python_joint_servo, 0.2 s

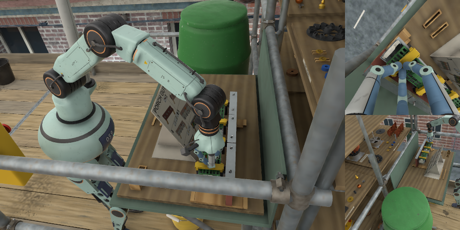R joints 21 43 72 2 61 -127, 568 -222 191, 0 1 -100, -25 97 1, 4, tips 0 -10 147, 8 5 147, -9 5 147. Torso joints 310. Base. Camera 620 -771 879, -21 73 -65, 98 18 -11
arm.servo_j([0.373, 0.754, 1.253, 0.041, 1.058, -2.213])
arm.gripper.move(0.004)
arm.move_thumb(0.000, -0.010, 0.147)
arm.move_index(0.008, 0.005, 0.147)
arm.move_middle(-0.009, 0.005, 0.147)
torso.move(0.310)
base.move(0.000, 0.000, 0.000)

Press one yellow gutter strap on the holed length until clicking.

arm.servo_j([0.372, 0.775, 1.255, 0.042, 1.034, -2.214])
